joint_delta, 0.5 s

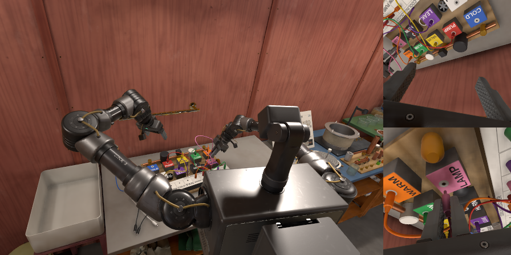R joints 95 7 -123 53 -36 40 64, 677 -42 102, -1 51 -86, -100 -2 0, 11. L joints 126 52 -113 106 -59 15 117, 583 299 326, 40 -34 -85, 55 83 -7, 90. Torso joints 720. Camera -329 333 922, 84 -19 -51, -18 -98 7

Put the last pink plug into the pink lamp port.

R500499499497500502500489 L503498495496496502499500
